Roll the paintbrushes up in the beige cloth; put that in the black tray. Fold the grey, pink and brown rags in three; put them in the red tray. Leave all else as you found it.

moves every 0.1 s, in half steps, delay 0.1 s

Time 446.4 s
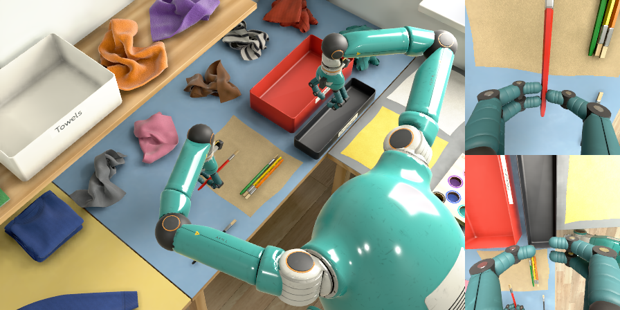C555 R560856552500600500576500435018t500482629i512517630m488517631e633805556 L470888501500600500576500435005t500513629i512491631m488491631e452828430

L566502507
L566502507
L565504506
L564510504
L559518504
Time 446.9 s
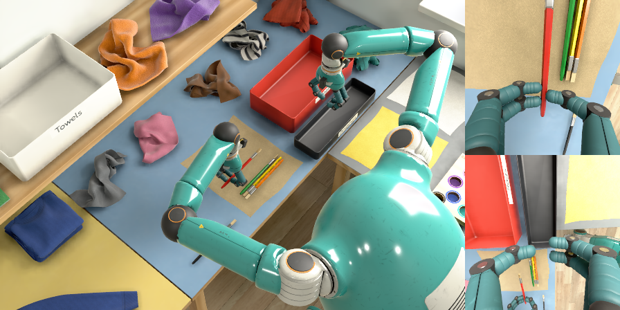C555 R560856552500600500576500435018t500482629i512517630m488517631e633805556 L489890503500600500576500435005t500513629i512491631m488491631e456829436

L551530502
L541538500
L525536500
L514528501
L504516500
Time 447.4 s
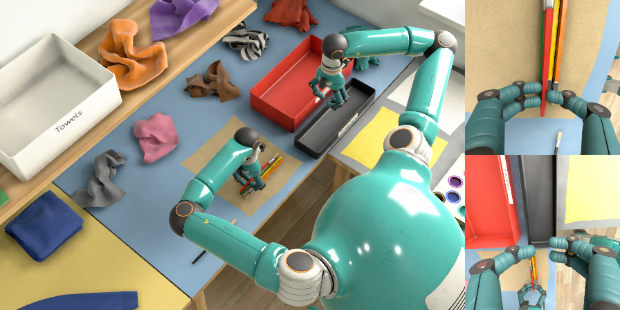C555 R560856552500600500576500435018t500482629i512517630m488517631e633805556 L498898503500600500576500435005t500513629i512491631m488491631e459835440

L502506499
hold
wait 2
L500502500
L498504501
hold
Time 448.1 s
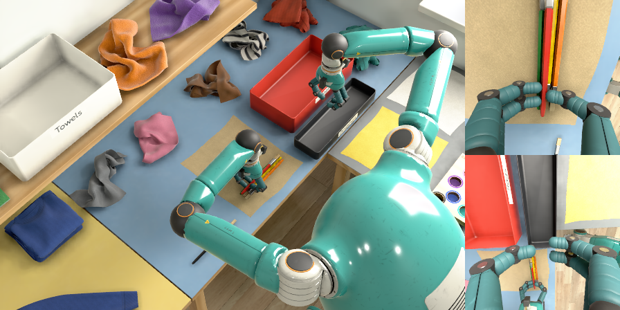C555 R560856552500600500576500435018t500482629i512517630m488517631e633805556 L499899503500600500576500435005t500513629i512491631m488491631e459835440

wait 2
Lt500498499i500501499m500501499
Lt500499500i500501500m500501500
Lt500502500i500499500m500498500
Lt500503500i500497500m500497500
Lt500504500i500496500m500496500
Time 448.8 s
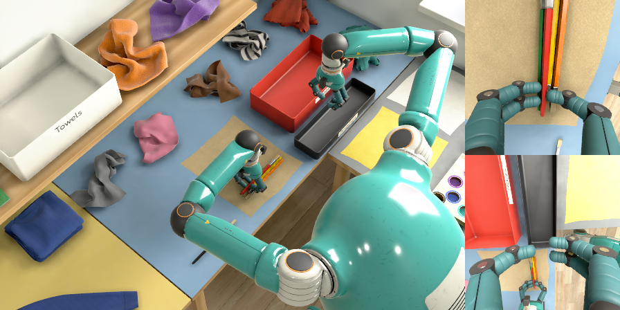C555 R560856552500600500576500435018t500482629i512517630m488517631e633805556 L498899504500600500576500435008t500515629i512489631m488489631e459835440

Lt500506500i500493500m500493500
Lt500503500i500494500
hold
hold
hold
hold
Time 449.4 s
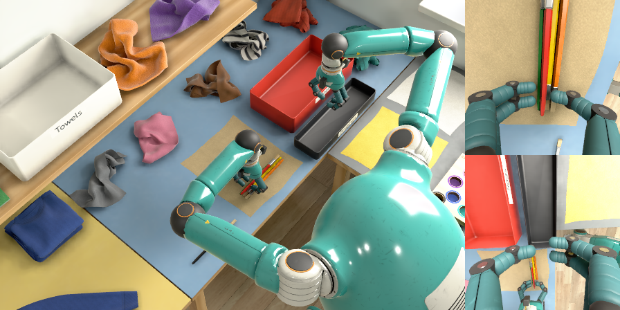C555 R560856552500600500576500435018t500482629i512517630m488517631e633805556 L498899504500600500576500435020t500519629i512482631m488482631e459835440

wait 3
L499486498
L497472495
L491466484
L485468472
L478478460
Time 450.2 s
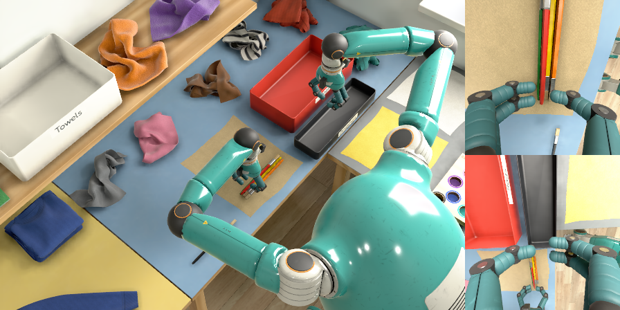C555 R560856552500600500576500435018t500482629i512517630m488517631e633805556 L497893500500600500576500435020t500519629i512482631m488482631e457832437

L470490450
L468498445500502500500
L467500443
L465498444
L465498444
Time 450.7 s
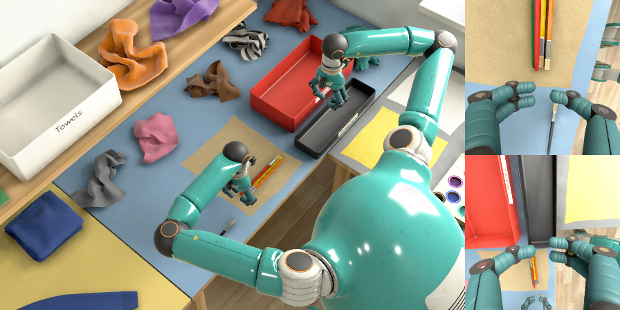C555 R560856552500600500576500435018t500482629i512517630m488517631e634805556 L488891486500600501575500434020t500519629i512482631m488482631e449830422

L467500443e480484438
L468500445500502500500e484484438
L468500445
L468502445
L469508444498500501500
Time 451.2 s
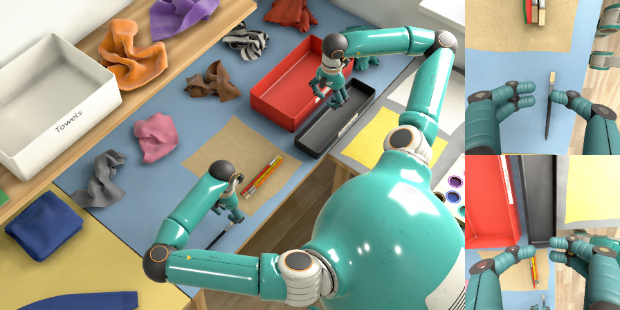C555 R560856552500600500576500435018t500482629i512517630m488517631e634805556 L479892470500600501574500433020t500519629i512482631m488482631e445827404

L470512446
L473522451
L478528460500502500500
L486528474
L491524484
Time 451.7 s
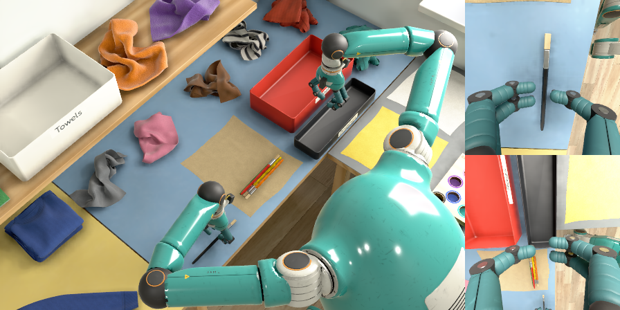C555 R560856552500600500576500435018t500482629i512517630m488517631e634805556 L473897459500600501574500432020t500519629i512482631m488482631e445827390

L496514493
L499504498
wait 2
L500502500
L500504500
L500506500
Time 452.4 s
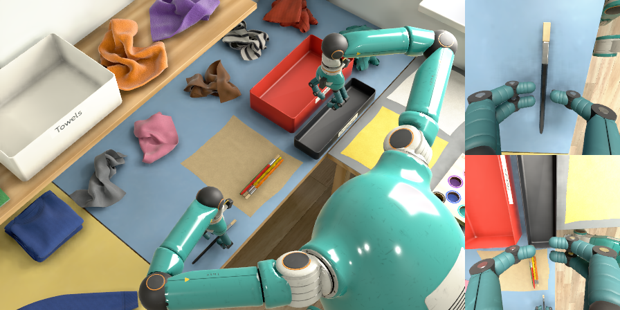C555 R560856552500600500576500435018t500482629i512517630m488517631e633805556 L472899458500600501574500432020t500519629i512482631m488482631e445828389

L502506499
hold
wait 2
L498502501
L498504501
L500506500
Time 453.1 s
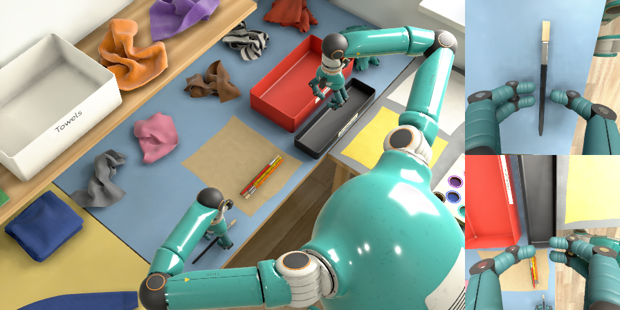C555 R560856552500600500576500435018t500482629i512517630m488517631e633805556 L473900458500600500574500433020t500519629i512482631m488482631e445829389

L500506500
L500508500
L500508500
L500506500
L500506500
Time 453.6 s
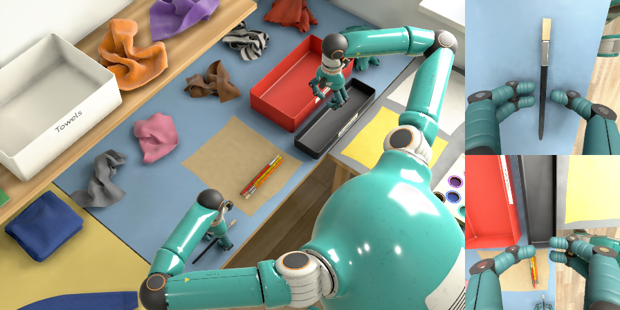C555 R560856552500600500576500435018t500482629i512517630m488517631e633805556 L473902458500600501574501433019t500519629i512482631m488483631e445830389

L500500500m500499500
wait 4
Lt500500501
Lt500495501i500505500m500505500
Lt500495500
L500502500i500505500m500505500
Lt500497500i500505500m500505500
Lt500497500i500505500m500505500
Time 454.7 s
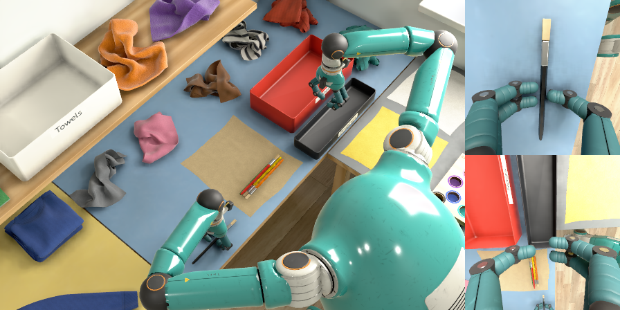C555 R560856552500600500576500435018t500482629i512517630m488517631e633805556 L473902458500600501574500433010t500514629i512487631m488487631e445830389

Lt500497500i500505500m500505500
Lt500502500i500500499m500505500
Lt500500499i500501499m500501499
Lt500497498i500502498m500501498
L500502500
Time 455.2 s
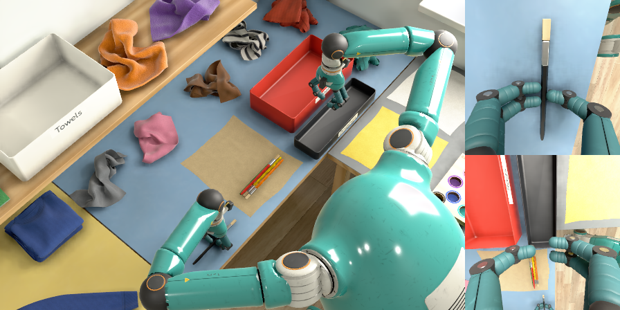C555 R560856552500600500576500435018t500482629i512517630m488517631e633805556 L473902458500600501574500433007t500514629i512490630m488491631e445830389

Li500503499m500501499
hold
L500502500
hold
hold
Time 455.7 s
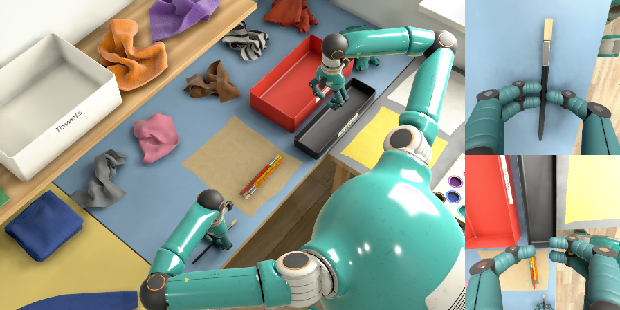C555 R560856552500600500576500435018t500482629i512517630m488517631e633805556 L473902458500600501574500433005t500513629i512490630m488490630e445830389

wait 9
L500494500
L500486500
L500482500
L500482500
L500482500
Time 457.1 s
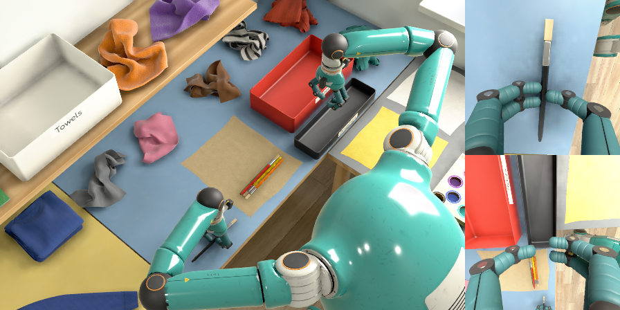C555 R560856552500600500576500435018t500482629i512517630m488517631e633805556 L473899458500600501574501433005t500513629i512491630m488490630e445828389

L500482500
L500482500
L500482500
hold
L500496500
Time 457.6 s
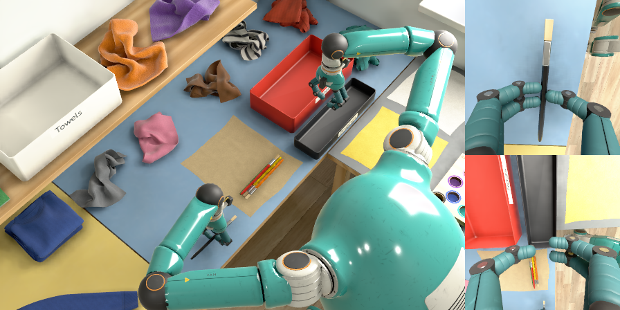C555 R560856552500600500576500435018t500482629i512517630m488517631e634805556 L473895458500600501574501433005t500513629i512491630m488490630e445826389

L500500500
hold
L501500502
L507496512
L515490524500498500500
L525484537500496500500
L531480549
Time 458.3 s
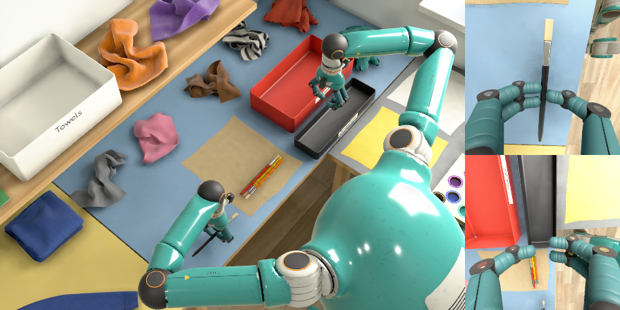C555 R560856552500600500576500435018t500482629i512517630m488517631e633805556 L475893461500600500575500433005t500513629i512491630m488490630e445827395

L534482554498498501500
L537486555
L537494555500498500500
L537498555e514504568
L539500554i500503498m500502500e516502567
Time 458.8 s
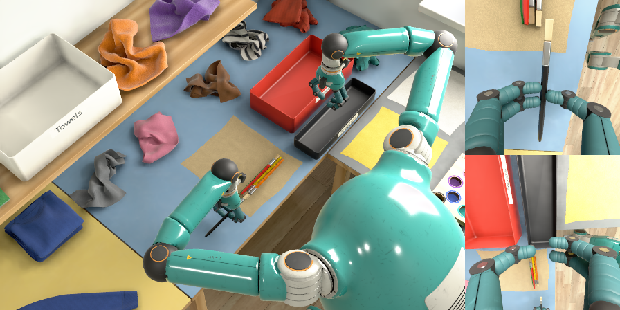C555 R560856552500600500576500435018t500482629i512517630m488517631e633805556 L484890476500600500576500435005t500513629i512491630m488490630e447829414

L540500556
L539500554
L539498554
L539500554
L539500554
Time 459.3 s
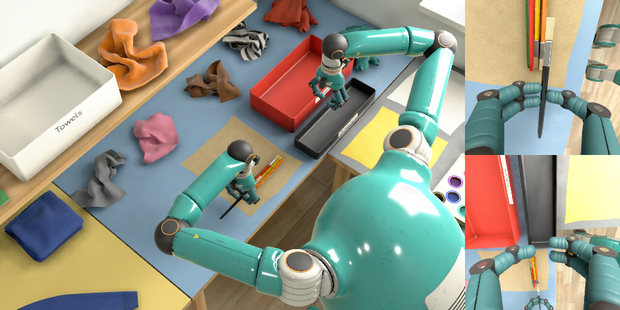C555 R560856552500600500576500435018t500482629i512517630m488517631e633805556 L495890491499600500576500435005t500513629i512491630m488490631e453830431

L539500554
L539500554
L539504554
L537508551
L530520543
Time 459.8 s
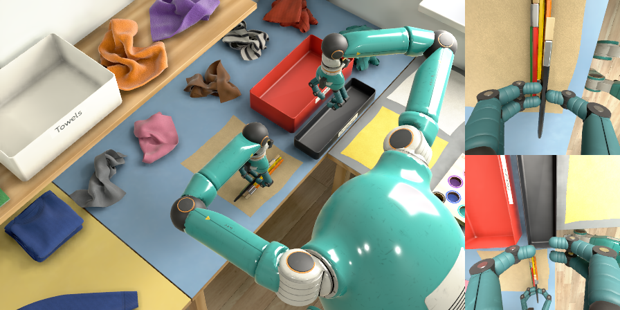C555 R560856552500600500576500435018t500482629i512517630m488517631e633805556 L505890505499600499576500435005t500513629i512491630m488490631e463831446

L524532535
L514536522
L508532511
L503518505502500499500
hold
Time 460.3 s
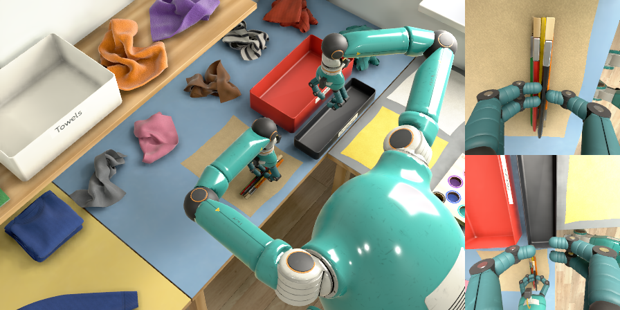C555 R560856552500600500576500435018t500482629i512517630m488517631e633805556 L510898512499600500576500435005t500513629i512491630m488491630e468835451

hold
hold
L501500497
L501498497t500498500i500502499
Lt500499500i500501500m500501500
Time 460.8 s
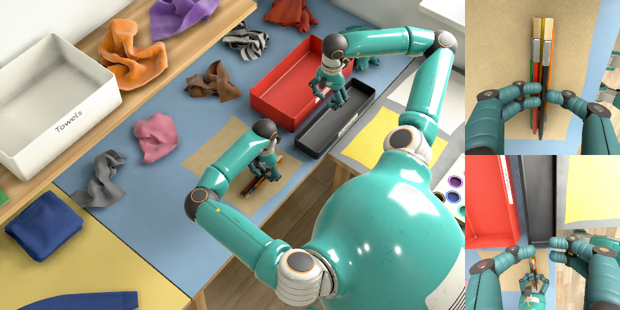C555 R560856552500600500576500435018t500482629i512517630m488517631e633805556 L510898512500600500576501435005t500513629i512491630m488490630e468835451

L500498500t500501500i500499500m500499500
Lt500502500i500498500m500498500
Lt500503499i500497499m500497499
Lt500504500i500495500m500496500
Lt500503500i500495500m500495500
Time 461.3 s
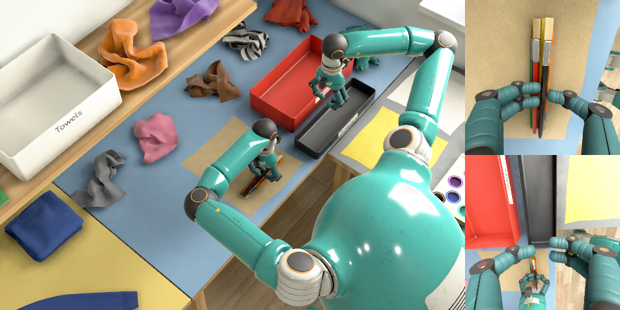C555 R560856552500600500576500435018t500482629i512517630m488517631e633805556 L510897512500600500576500435010t500516629i512488630m488488630e468835451

hold
Li500497500m500497500
hold
hold
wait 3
L500486500
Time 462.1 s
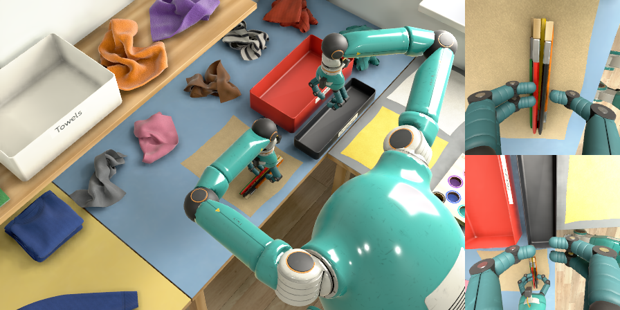C555 R560856552500600500576500435018t500482629i512517630m488517631e633805556 L510897512500600500576500435018t500518629i512483630m488483630e468835451

L499470498
L497460495500494500500
L494460489500488500500
L490468482499482498500
L488478479499476498500
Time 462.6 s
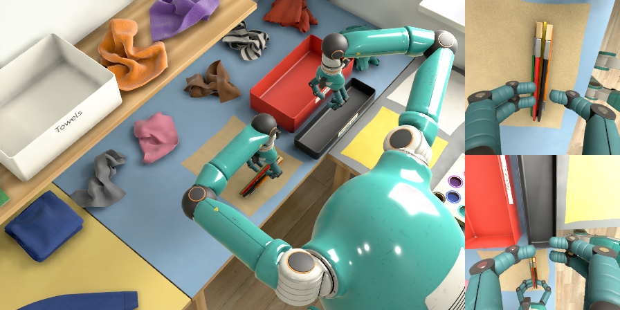C555 R560856552500600500576500435018t500482629i512517630m488517631e633805556 L509889510500600500580500439018t500518629i512483630m488483630e465830449

L488482474500472500500
L488484474498472501500
L488484474498472501500
L488484474500472500500
L488484474500472500500
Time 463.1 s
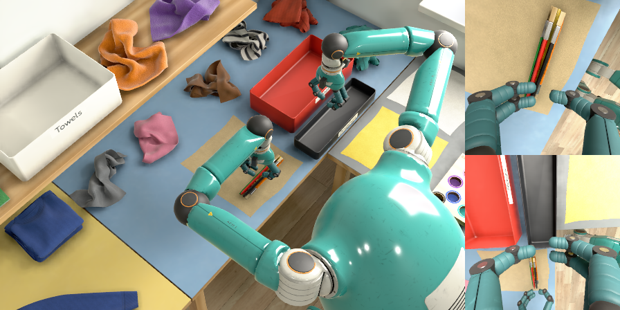C555 R560856552500600500576500435018t500482629i512517630m488517631e634805556 L506884504499600500592500462018t500518629i512483630m488483630e461828444

L489484476499474498500
L491488480499478498500
L492492486500484500500
L496496493
L499498498
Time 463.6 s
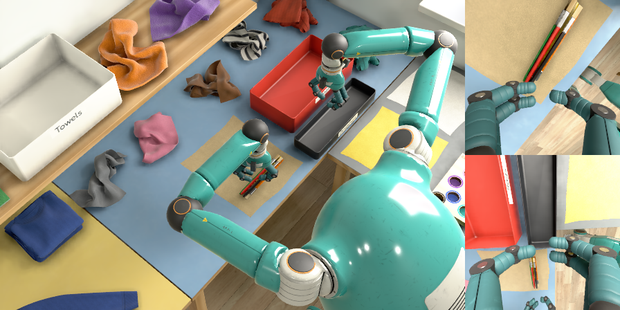C555 R560856552500600500576500435018t500482629i512517630m488517631e634805556 L503881498500600500598500481018t500518629i512483630m488483630e458827440

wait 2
Lt500502503i500498503m500498503
Lt500511511i500486512m500486512
Lt500531518i500466518m500465518
Lt500545514i500456514m500456513
Lt500543505i500462505m500462505
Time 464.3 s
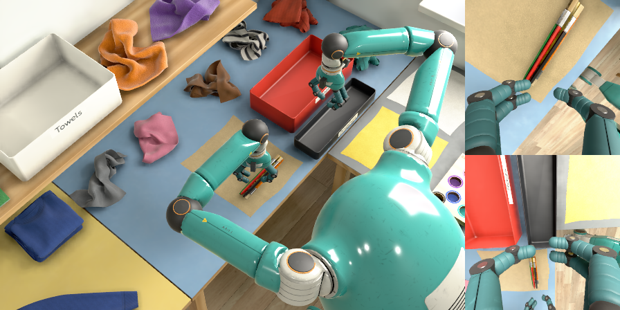C555 R560856552500600500576500435018t500482629i512517630m488517631e633805556 L503881498500600500598500481061t500539645i512460646m488460647e458827440

hold
Lt500513497i500487497m500487497
Li500493498m500493498
hold
Rt500498503i500502503m500502503
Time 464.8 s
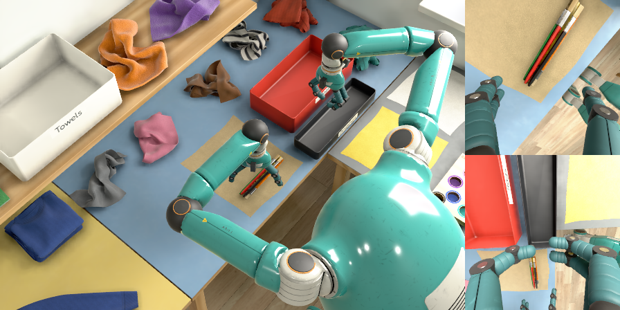C555 R560856552500600500576500435018t500482629i512517630m488517631e633805556 L503881498500600500598500481126t500575646i512427647m488427647e458827440

Rt500487511i500514511m500514511
Rt500468517i500535517m500534517
Rt500454514i500544514m500544513
Rt500459505i500538505m500538505
Rt500474499
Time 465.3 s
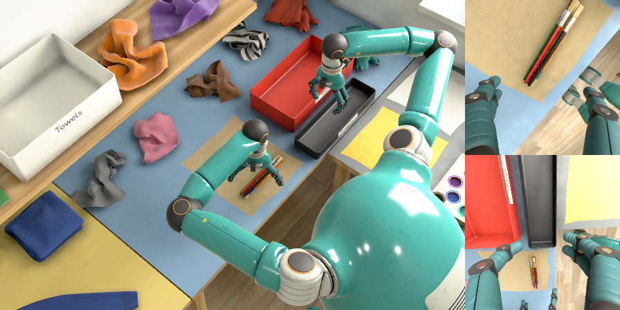C555 R560856552500600500576500435095t500443648i512555649m488555649e633805556 L503881498500600500598500481126t500575645i512426646m488426646e458827440

Rt500488498i500513498m500513498
Rt500495499
hold
R499502498t500509500i500491500m500492500 L499500498500496500500t500491500i500509500m500509500
R495504496t500512500i500488500m500489500 L499500498500488500500t500487500i500512500m500512500
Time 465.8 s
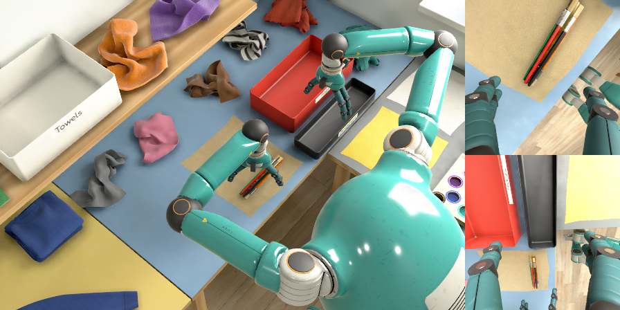C555 R560856552500600500576500435126t500425646i512573647m488573647e633805556 L503881498500600500598500481126t500575645i512427647m488426646e458827439

R492506489t500511499i500489499m500489499 L500500496500478500500t500488500i500512500m500512500
R490508485t500508499i500490499m500490499 L499500494500470500500t500491500i500511500m500511500
R487510484t500507500i500489500m500489500 L498500492500466500500t500494500i500511500m500511500
R484510484t500506500i500488500m500488500 L498500492500464500500t500494500i500511500m500511500
R486510483t500506500i500488500m500488500 L498500492500464500500t500494500i500511500m500511500
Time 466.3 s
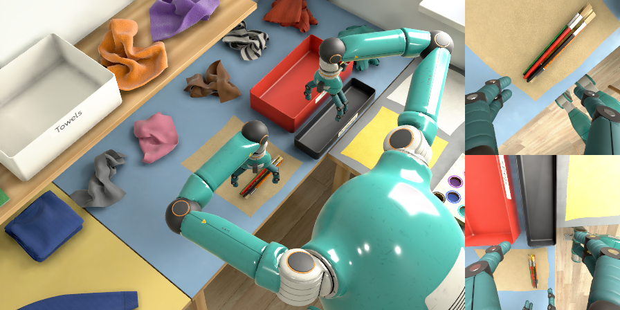C555 R557858549500600500576500435095t500442646i512554647m488554647e630807558 L503881497500600500600500506095t500558646i512446647m488446647e457827438

R486512483t500507500i500488500m500488500 L498500492499464498500t500493500i500511500m500511500
R486512483t500508500i500488500m500488500 L498500492499462498500t500493500i500512500m500512500
R486510483t500508500i500488500m500488500 L498500492500462500500t500492500i500512500m500512500e496494493
R486510483t500509500i500488500m500488500 L498500492500464500500t500491500i500512500m500512500
R486512483t500509500i500494500m500494500 L498500492500464500500t500491500i500510500m500511500
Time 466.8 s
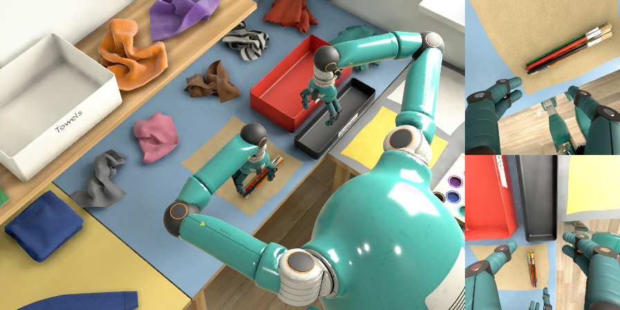C555 R553861544500600500576500435067t500452646i512536647m488536647e625810560 L502881495500600500592500540068t500548646i512463647m488463647e456827436

R486512483t500509500i500495500m500495500 L498502492500464500500t500491500i500505500m500505500
R486510483t500511500i500496500m500496500 L498500492500464500500t500489500i500504500m500504500
R487510484t500512500 L498500492500464500500t500488500
R486510483t500503499i500496499m500496499 L498500492500464500500t500498499i500504499m500505499
R486510483t500503500i500499500m500499500 L498500492500464500500t500497500i500501500m500501500
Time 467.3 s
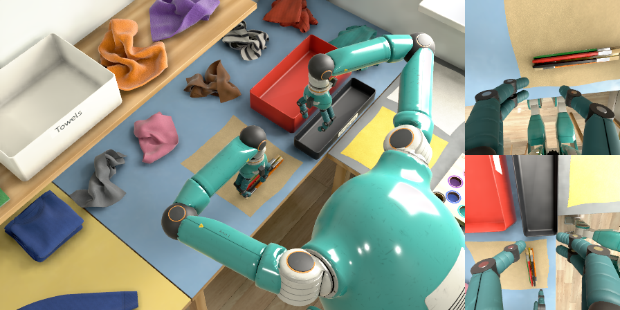C555 R549864540500600500576500435044t500468646i512529647m488529647e619813562 L502881492500600500573500568044t500532646i512471647m488471647e455827435

R486512483t500503500 L498500492500464500500t500497500
R487512484 L498500492500464500500t500496500
R486510483t500502500 L498500492500464500500
R486510483 L498500492500464500500
R486510483 L500500491500464500500
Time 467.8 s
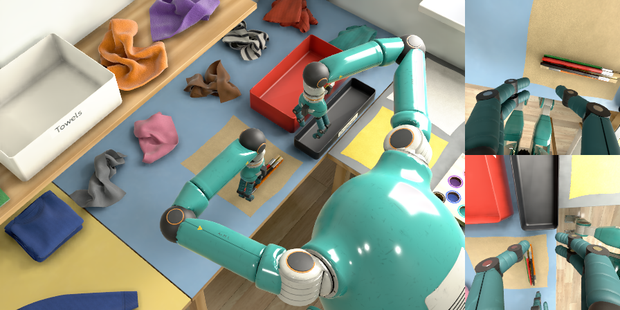C555 R546867535500600500576500435040t500471646i512528647m488528647e613816564 L501881490500600500546500589040t500529646i512472647m488472647e454828433

R486510483 L498500492500464500500
R486510483 L498500492500464500500
R487512484 L498500492500464500500
R488514486 L498500492500464500500
R490516485 L499504494500464500500
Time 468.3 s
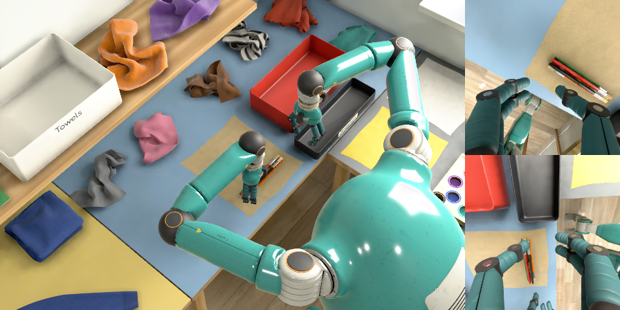C555 R542870531500600500576500435040t500471646i512528647m488528647e607819565 L501881488500600500513500599040t500529646i512472647m488472647e453828431

R491520487 L499508494500464500500
R492524490 L501510493500464500500e496500493
R495526491 L501512493502464499500
R496528493 L502514495502464499500
R496530493 L499516494499462498500
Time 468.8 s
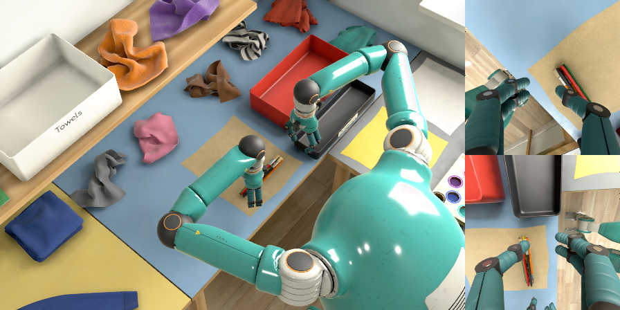C555 R540876528500600500576500435040t500471646i512528647m488528647e604823565 L501883486500600501479499598040t500529646i512472647m488472647e452829429

R494530494 L499514494499462498500
R494528494 L499514494500464500500
R496528493 L502514495500464500500
R496530493e493510499 L502516495500464500500
R496530493 L501516493500464500500
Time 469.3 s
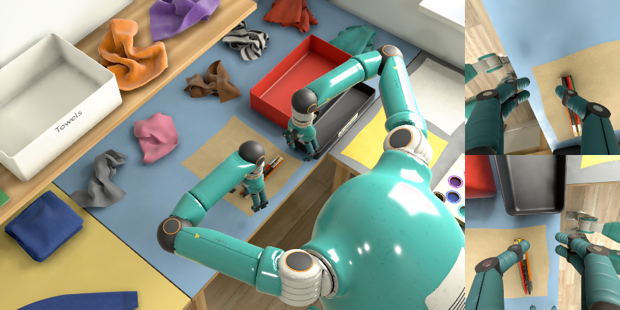C555 R539884526500600500576500435040t500471646i512528647m488528647e601827565 L501887485500600500447500585040t500529646i512472647m488472647e452833428

R496528493 L501514493500464500500
R496526493 L500512496500468500500
R497520495 L500510496500476500500
R498512496 L501506497500484500500
hold
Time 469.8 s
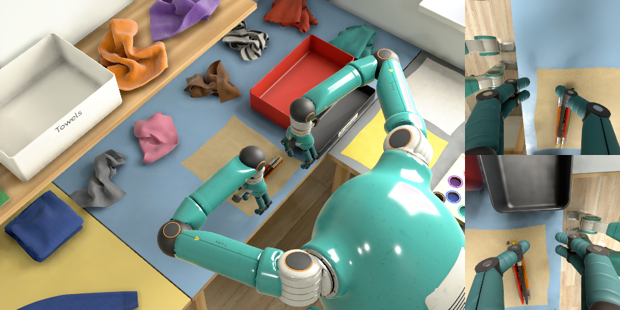C555 R538890524500600500576500435040t500471646i512528647m488528647e600831564 L501891483500600500425500566040t500529646i512472647m488472647e452835427

hold
hold
R500504500 L500504500
R499508503 L500510500
R499514503 L500516500
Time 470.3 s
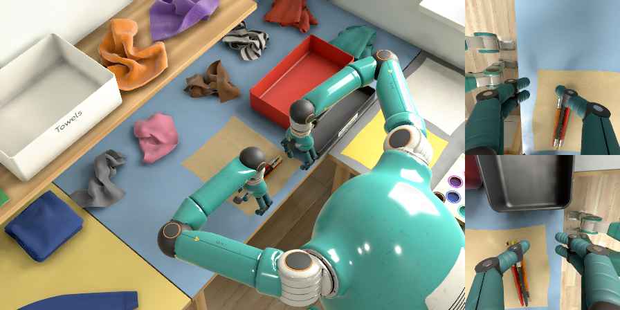C555 R537892524500600500576500435040t500471646i512528647m488528647e600831564 L501892483500600500424500565040t500529646i512472647m488472647e452836427

R498518501 L498520501
R498520501 L500522500
R498520501 L500520500
R500516500 L500516500
R501510502 L500512500
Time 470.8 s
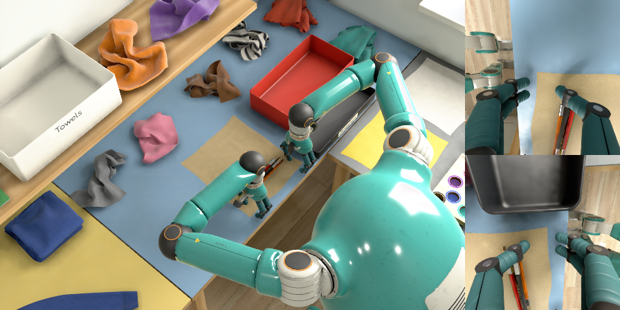C555 R537896524500600500576500435040t500471646i512528647m488528647e600834564 L501897483500600500424500565040t500529646i512472647m488472647e452838426

L500506500
R500502500
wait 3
R500502500 L500502500
R500504500 L500504500
R500506500 L500506500
hold
hold
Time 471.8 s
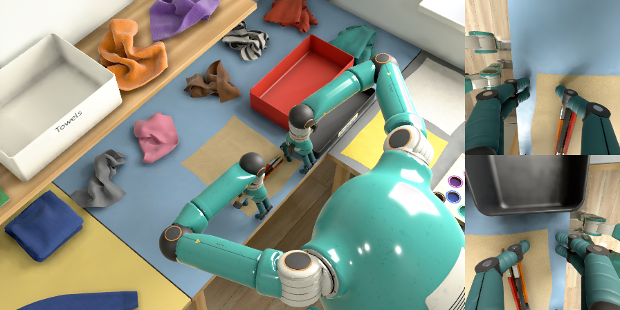C555 R537897525500600500576501435040t500471646i512528647m488528647e600835564 L501898483500600500424500565040t500529646i512472647m488472647e453839426

Rt500501500i500499500m500499500 Lm500501500
Rt500504499i500497499m500497499 Lt500496499i500503499m500503499
Rt500508498i500494499m500493499 Lt500492498i500506499m500506499
Rt500515496i500489497m500489497 Lt500486496i500511498m500511498
Rt500520493i500485496m500485496 Lt500481493i500516496m500515496
Rt500514495 L498504501500500500500t500486496i500513497
Rt500492504i500505503m500505503 Lt500507504i500496502m500496502
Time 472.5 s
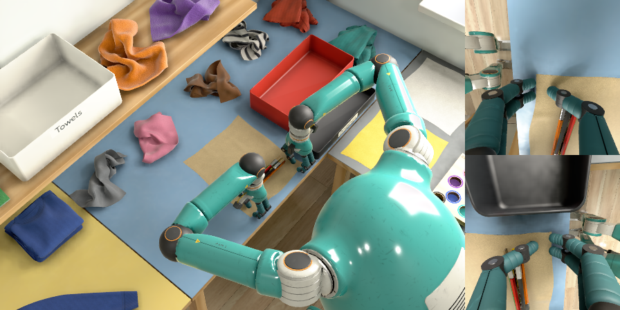C555 R537898525500600500576500435006t500490639i512514643m488513643e600835564 L501898483500600500424500565006t500510640i512487643m488487643e453839426

R500502500i500508504m500509504 L500502500
R500504500i500508503 L500504500
R500508500t500493503i500506502m500506502 Lt500508502i500493502m500494502
R500508500t500495502i500503501m500503501 Lt500503502i500496502m500497502
R500506500i500503502 L500506500t500503502i500497502
Rt500498501i500500501m500500501 Lt500500501i500500501m500500501
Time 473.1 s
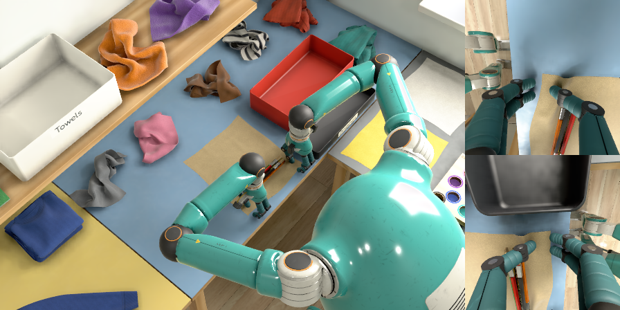C555 R537897524499600500576501435021t500481645i512519646m488520646e600835564 L501898483500600500424500565021t500519645i512481646m488481646e453839426

R500506500t500503500i500498500m500497500 Lt500498500i500501500m500502500
R500504500t500509497i500493498m500493498 L502506499t500493498i500505499m500505499
Rt500513496i500491497m500490497 Lt500490497i500508498m500508498
Rt500508497i500493498m500493498 L500504500t500491497m500508498
R500502500t500508497i500493498m500493498 Lt500491497i500508498m500508498
R500502500t500503500i500496500 Lt500506503i500496502m500496502
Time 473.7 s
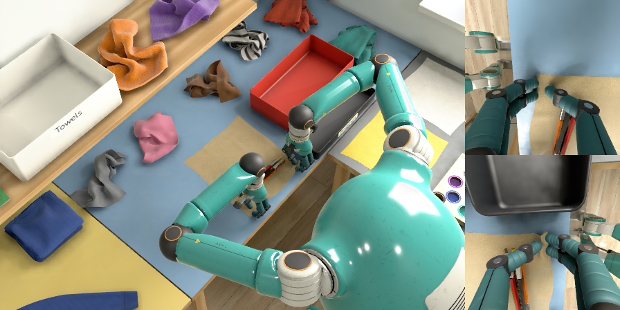C555 R537898524500600500576500435001t500492641i512510644m488510644e600835564 L501898483500600500424500565002t500509642i512489644m488490644e453839426

R500504500t500500501i500499500m500499500 L500502500i500495503
R500506500t500497503i500502502m500501502 L500504500i500494503
Rt500496502i500503502m500502502 L499508498t500507502i500495502m500495502
Rt500495503m500503502 L499508498t500506502i500494502m500495502
Ri500504502 L499506498t500507502
Lt500504502i500496502m500496502
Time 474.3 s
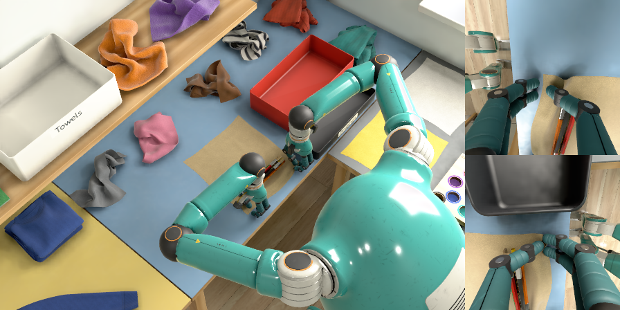C555 R537898524500600500576500435000t500493642i512508644m488509644e600835564 L501898483500600500424500565013t500516645i512486646m488486646e453839426

R500504500t500495503i500504502m500504502 Lt500498500i500501500m500501500
Rt500493503i500505502m500505502 Lt500493498i500505499m500504499
Rt500492503i500505502m500505502 L499506498t500489496i500508497m500508497
Rt500495503m500504502 L500504500i500508497
R501506502t500499501i500501501m500501501 Lt500491496i500508497m500509497
Rt500503500i500498500m500498500 L500502500t500496499i500504499m500504499
